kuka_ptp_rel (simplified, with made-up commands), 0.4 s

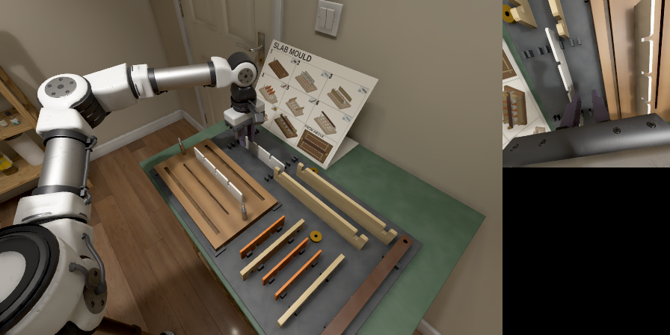R joints -70 107 93 93 73 87 68, 738 206 111, 0 0 -100, -100 0 0, 21. Torso joints 603. Base. Camera 412 -240 596, 40 53 -74, 77 -64 -4

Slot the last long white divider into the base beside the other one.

PTP_REL {A1 5.14, A2 -1.67, A3 1.82, A4 -7.23, A5 1.17, A6 0.16, A7 2.23}
